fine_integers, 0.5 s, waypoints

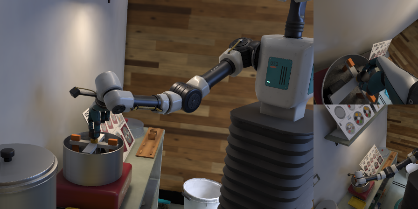R 561 -430 253, 0 -1 -100, -46 -89 0, 29, tips 15 24 124, 25 69 126, 6 66 126, -10 43 56, -22 42 51. Base. Camera 1291 478 692, -73 -63 -27, -67 74 8
56146,-42967,25338,30461,-7496,54,2873,1532,2412,12415,2455,6925,12557,571,6644,12561,-983,4284,5633,-2178,4173,5117,0,0,0

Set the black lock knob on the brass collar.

55997,-43101,25138,31337,-1785,-3,4764,1542,1613,12417,2377,7848,12563,614,7808,12559,-984,4184,6033,-2178,4073,5417,1,-1,3
